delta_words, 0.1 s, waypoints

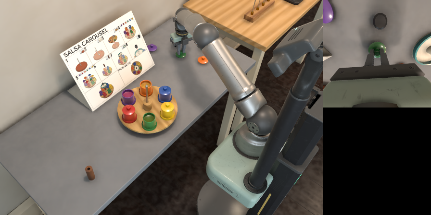R 107 1174 1330, 0 100 0, 90 -1 44, 17. Base. Camera 1203, 0 78 63, 100 0 0

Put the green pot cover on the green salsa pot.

R up 1 tipaway 0 close 17 B500500500
